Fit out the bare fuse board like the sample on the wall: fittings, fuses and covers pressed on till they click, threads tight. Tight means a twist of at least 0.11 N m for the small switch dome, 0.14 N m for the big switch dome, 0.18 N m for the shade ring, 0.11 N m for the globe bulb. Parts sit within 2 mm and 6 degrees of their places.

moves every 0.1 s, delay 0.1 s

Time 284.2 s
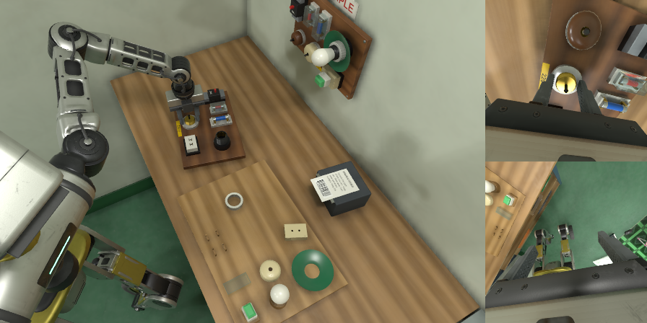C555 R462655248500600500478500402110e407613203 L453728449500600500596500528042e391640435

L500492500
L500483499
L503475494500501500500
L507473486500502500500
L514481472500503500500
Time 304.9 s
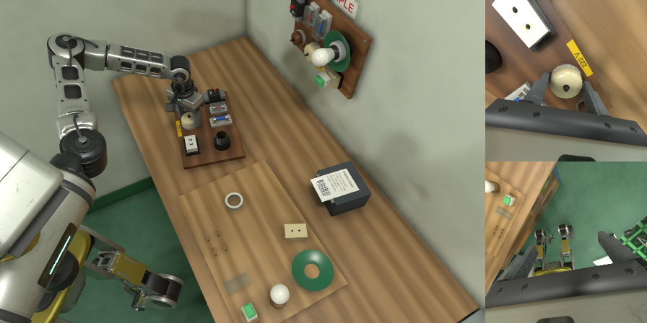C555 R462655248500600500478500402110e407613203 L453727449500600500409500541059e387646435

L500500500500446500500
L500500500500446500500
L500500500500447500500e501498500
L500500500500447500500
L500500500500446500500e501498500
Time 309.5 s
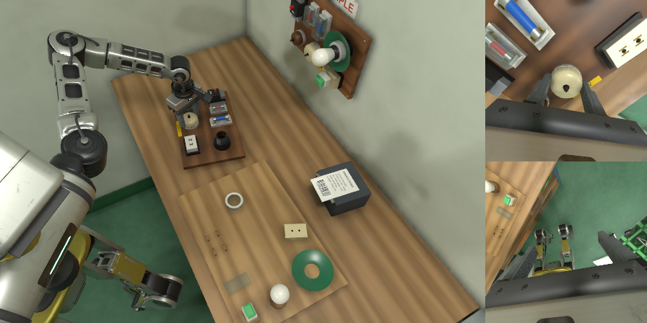C555 R462655248500600500478500402110e407613203 L453727449500600500420500440053e388645435

L500500500500552500500
L500500500500553500500e497504500
L500500500500553500500
L500500500500552500500
L500500500500551500500e498503500
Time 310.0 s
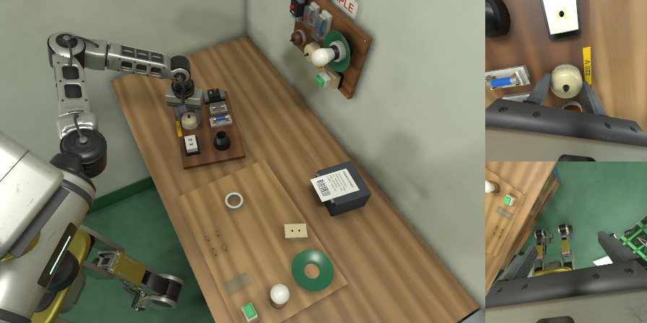C555 R462655248500600500478500402110e407613203 L453727449500600500406500535053e387646435

L500500500500545500500
L500500500500536500500
L500500500500520500500
L499500500500506500500
hold
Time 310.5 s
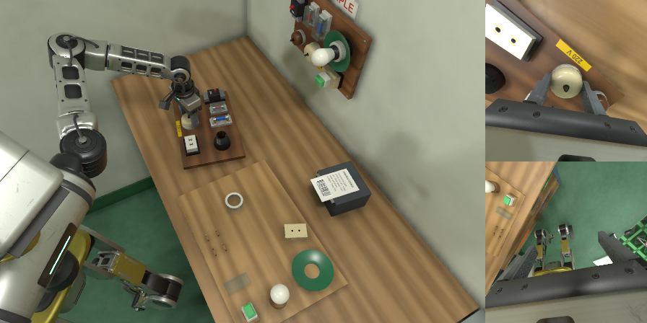C555 R462655248500600500478500402110e407613203 L453727449500600500437500578053e387647435

L499500500500500500500
hold
L500500500500500500506
hold
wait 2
L500500500500498500500
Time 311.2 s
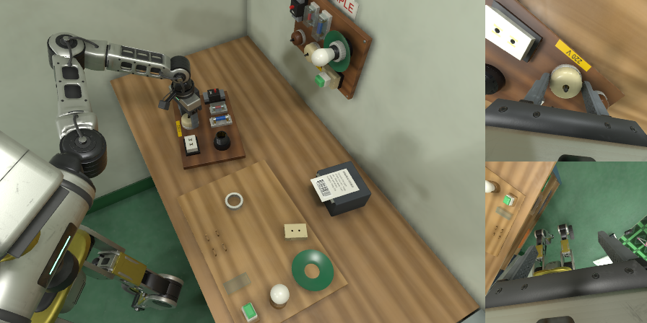C555 R462655248500600500478500402110e407613203 L453727449500600500437500578059e387647435

L500500500500487500500
L500500500500473500500e499501500
L500500499500460500500
L500500500500451500500
L500500500500448500500e500499500
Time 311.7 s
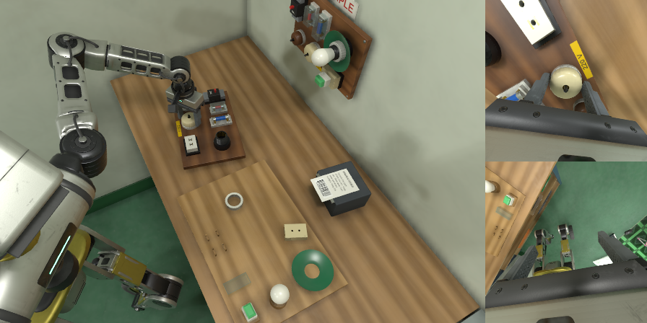C555 R462655248500600500478500402110e407613203 L453727449500600500405500531059e387646435

L500500500500447500500
L500500500500446500500
L500500500500446500500e501499500
L500500500500446500500
L500500500500446499500
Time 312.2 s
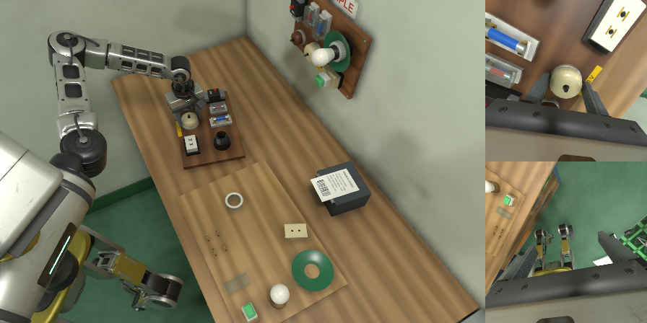C555 R462655247500600500478500402110e407613203 L453727449499600500424499435059e388645435

L500500500500447499500e499497499
L500500500500447500500
L500500500500446500500e502498500
L500500500500446500500
L500500500500447500500
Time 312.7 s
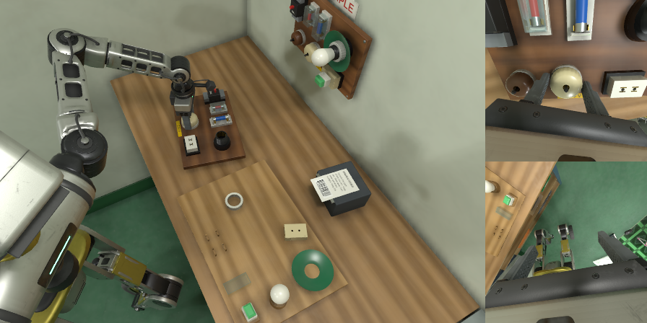C555 R462655248500600500478500402110e407613203 L453727449500600500516500401059e388643435

L500500500500447500500e502498500
L500500500500446500500
L500500500500446500500
L500500500500446500500e502497500
L500500500500447500500
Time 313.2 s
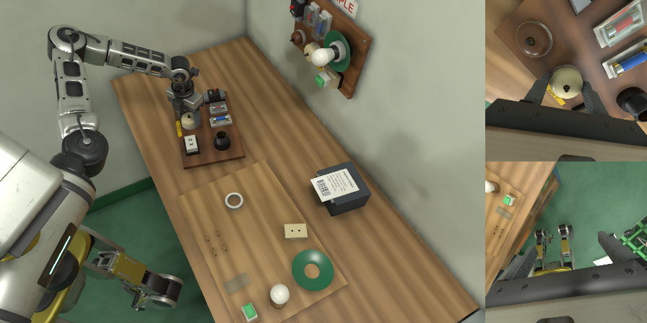C555 R462655247500600500478500402110e407613203 L453727449500600500593500463059e389641435

L500500500500447500500
L500500500500446500500e502498500
L500500499500447500500
L500500500500450500500
L500500500500461500500
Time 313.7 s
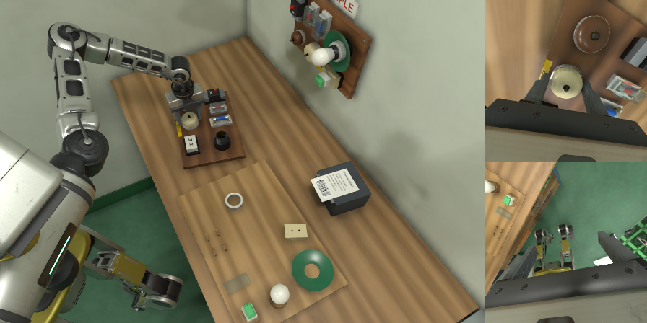C555 R462655248500600500478500402110e407613203 L453727449500600500581500558059e391639435

L500500500500475500497
L500500500500488500500
L500500500500496500497
hold
L500500500500501500497
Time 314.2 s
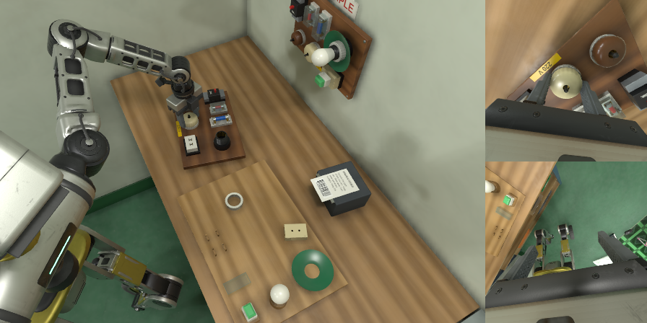C555 R462655248500600500478500402110e407613203 L453727449500600500565500576053e391638435

hold
L500500500500502500500e497503500
L500500500500512500500e498506501
L500500500500524500500
L500500500500537500500
